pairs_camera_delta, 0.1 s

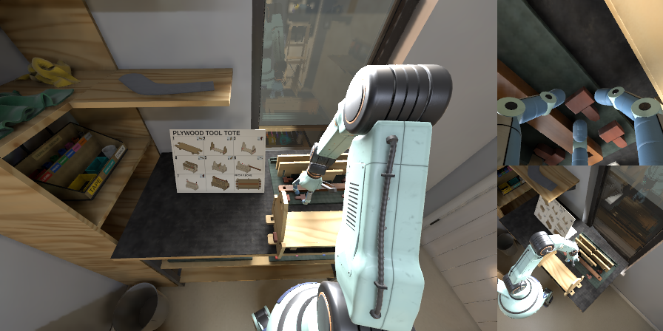R 250 136 788, -4 70 72, -92 25 -29, 41, tips 0 -28 146, 25 14 147, -25 14 147. Base. Camera 696, 0 -70 -72

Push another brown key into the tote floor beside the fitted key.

position x=+0 y=+6 z=+6 rotation rx=+0.1 ry=-0.1 rz=+0.0 grip=+1 thumb thumb_x=+0 thumb_y=+0 thumb_z=+0 index index_x=-1 index_y=+0 index_z=+0 middle middle_x=+1 middle_y=+0 middle_z=+0 | base forward=+0 left=+0 turn_left=+0.0
